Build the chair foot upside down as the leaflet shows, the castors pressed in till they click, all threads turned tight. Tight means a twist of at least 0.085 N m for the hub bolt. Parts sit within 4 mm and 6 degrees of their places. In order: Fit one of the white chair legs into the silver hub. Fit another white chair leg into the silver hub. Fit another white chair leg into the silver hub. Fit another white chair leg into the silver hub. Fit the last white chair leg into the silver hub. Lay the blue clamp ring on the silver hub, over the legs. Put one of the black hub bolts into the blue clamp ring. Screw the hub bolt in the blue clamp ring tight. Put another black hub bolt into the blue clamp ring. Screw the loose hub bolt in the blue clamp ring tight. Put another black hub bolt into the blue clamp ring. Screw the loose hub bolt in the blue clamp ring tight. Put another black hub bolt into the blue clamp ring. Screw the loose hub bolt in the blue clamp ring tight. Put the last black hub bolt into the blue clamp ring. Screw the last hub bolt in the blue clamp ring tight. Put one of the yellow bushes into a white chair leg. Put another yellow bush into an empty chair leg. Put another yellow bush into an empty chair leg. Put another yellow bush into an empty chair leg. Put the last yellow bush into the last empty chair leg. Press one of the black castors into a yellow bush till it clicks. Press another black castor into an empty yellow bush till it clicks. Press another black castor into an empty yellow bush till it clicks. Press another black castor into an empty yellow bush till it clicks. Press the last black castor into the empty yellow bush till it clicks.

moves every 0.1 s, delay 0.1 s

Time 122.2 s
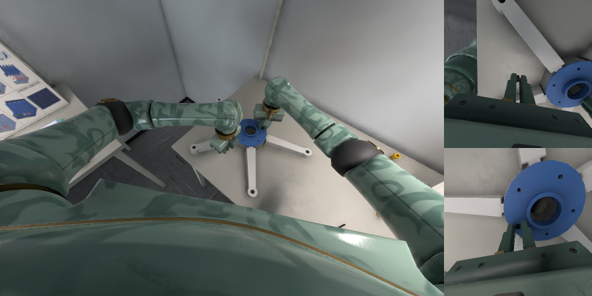C562 R546638350501600500401501488016e578577285 L502633317500600500565500576008e431573310

R500499500500465500500
R500499499500487500500
hold
hold
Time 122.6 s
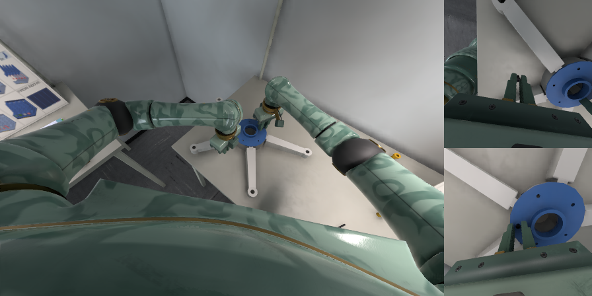C562 R546638350501600500410501457016e578576285 L502633317500600500565500576008e431573310

R500500500500477500500
R500500500500457500500
R500500500500467500500
R500499499500488500500
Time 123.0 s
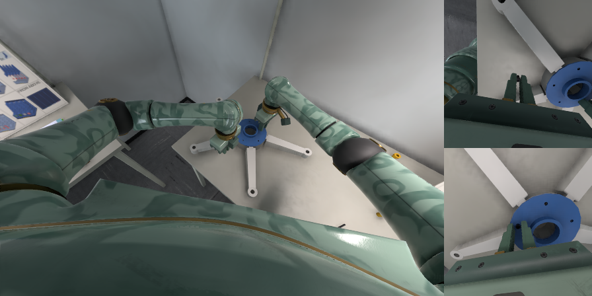C562 R546638350501600500431501428016e578576285 L502633317500600500565500576008e431573310

hold
hold
R500500500500500500484
hold
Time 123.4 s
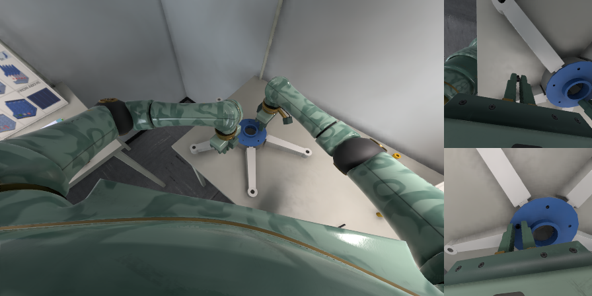C562 R546638350501600500434501424014e578576285 L502633317500600500565500576008e431573310

hold
hold
R500499500500504500500
R500499500500523500500
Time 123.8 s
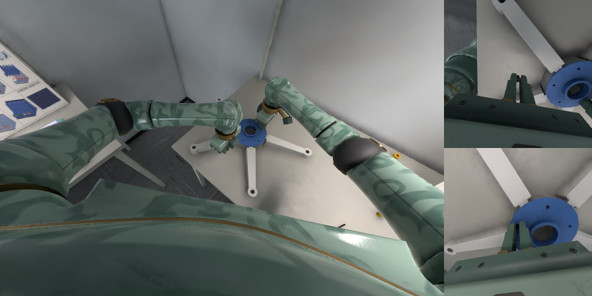C562 R546638350501600500433500426009e578576286 L502633317500600500565500576008e431573310

R500500500501544500500
R500499500501556500500
R500499500501558500500
R500499500501558500500
